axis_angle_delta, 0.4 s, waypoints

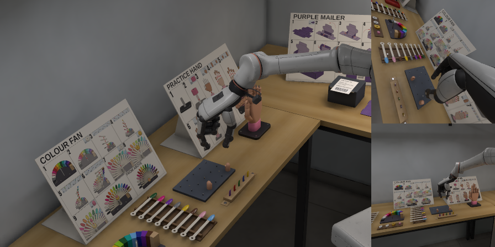R 530 388 150, 0 -1 -100, 42 91 -1, 22, tips 22 36 177, 21 98 178, 9 61 105, -14 58 94, -31 56 85. Base. Camera -857 1221 1200, 76 -40 -51, -49 -87 -6

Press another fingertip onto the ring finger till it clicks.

position: -3.7 5.6 -7.3; rotation: 0.03 0.00 1.00 10.3; gripper: 2.2; thumb: 0.0 -0.1 0.0; index: 0.0 -0.1 0.0; middle: 0.0 0.0 0.0; ring: 0.0 0.0 -0.1; little: 0.1 0.0 -0.1
